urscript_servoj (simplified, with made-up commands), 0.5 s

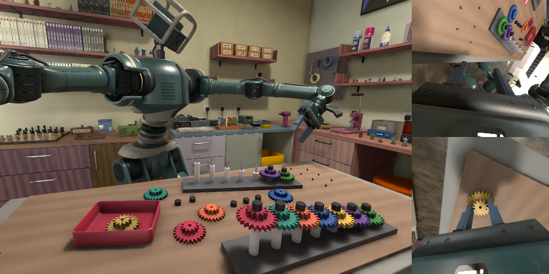R joints 80 75 -95 50 -82 77 -113, 404 -669 30, 1 0 -100, -100 5 -1, 33. L joints 89 16 -103 18 141 -104 -25, 585 181 136, -33 -59 -74, -38 -64 67, 60. Torso joints 429. Base. Camera 697 -660 278, -53 82 -20, 84 55 2
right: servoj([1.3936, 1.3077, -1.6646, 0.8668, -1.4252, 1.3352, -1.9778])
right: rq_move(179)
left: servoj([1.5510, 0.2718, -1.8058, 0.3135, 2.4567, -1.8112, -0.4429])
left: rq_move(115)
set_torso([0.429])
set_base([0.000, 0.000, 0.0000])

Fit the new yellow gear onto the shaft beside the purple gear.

right: servoj([1.4453, 1.3480, -1.6486, 0.9994, -1.4787, 1.3826, -1.8782])
right: rq_move(254)
left: servoj([1.5507, 0.2717, -1.8057, 0.3122, 2.4567, -1.8119, -0.4438])
set_base([0.000, 0.000, 0.0005])
